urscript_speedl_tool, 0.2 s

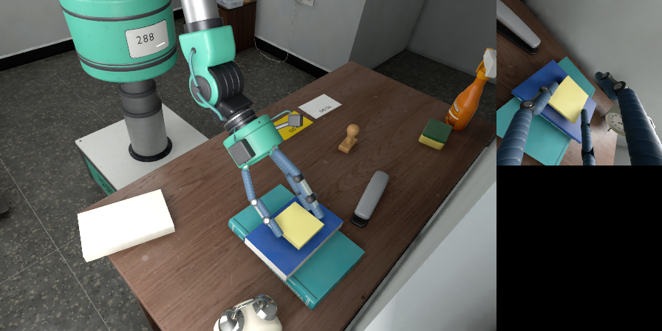R 125 504 367, 57 58 -58, 41 -81 -42, 89. Camera 606, 3 71 70, 100 -5 0

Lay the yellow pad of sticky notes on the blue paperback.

speedl(in_tool([0.001, -0.036, 0.025, -0.03, 0.01, 0.01]), a=5)
rq_move(45)
